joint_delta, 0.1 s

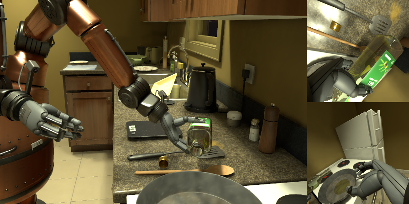R joints -41 55 -37 132 -3 -65 85, 522 -26 227, 53 73 -43, 81 -58 2, 41, tips 13 13 104, 20 66 105, 5 67 105, -8 34 55. L joints -24 71 -47 94 6 -24 -143, 660 274 143, 91 42 0, -6 12 99, 55, tips 15 -5 104, 17 -72 105, 3 -72 105, -11 -72 102. Torso joints 299. Camera 948 -330 434, -57 77 -29, 80 60 1

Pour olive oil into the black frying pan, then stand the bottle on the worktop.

R500500500501500499500499t501499499i500500500m500499500r500500499 L498499499502500501499485t502451484i500530493m501518496r500506500
